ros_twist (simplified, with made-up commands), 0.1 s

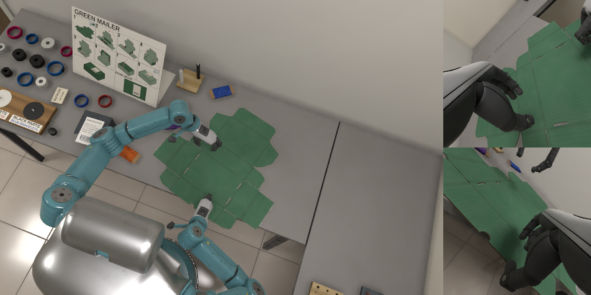R 367 -59 14, 14 2 -99, 98 17 14, 28, tips 16 17 107, 16 77 108, 6 43 75. L 559 76 107, -1 0 -100, -33 94 0, 42, tips 15 -18 124, 21 -74 125, 4 -75 125. Base. Camera 146 -209 1381, 32 17 -93, 58 -81 5

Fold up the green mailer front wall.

right_twist: {linear: {x: 0.000, y: 0.000, z: 0.000}, angular: {x: 0.00, y: 0.00, z: 0.00}}
right_gripper: {position: 0.029}
right_thumb: {thumb_x: 0.000, thumb_y: 0.000, thumb_z: 0.000}
right_index: {index_x: 0.000, index_y: 0.000, index_z: 0.000}
right_middle: {middle_x: 0.000, middle_y: 0.000, middle_z: 0.000}
left_twist: {linear: {x: 0.067, y: -0.145, z: -0.142}, angular: {x: 0.03, y: 0.00, z: -0.58}}
left_gripper: {position: 0.034}
left_thumb: {thumb_x: 0.000, thumb_y: -0.011, thumb_z: 0.000}
left_index: {index_x: 0.000, index_y: 0.016, index_z: 0.000}
left_middle: {middle_x: 0.000, middle_y: 0.015, middle_z: 0.000}
cmd_vel: {linear: {x: 0.000, y: 0.000}, angular: {z: 0.00}}
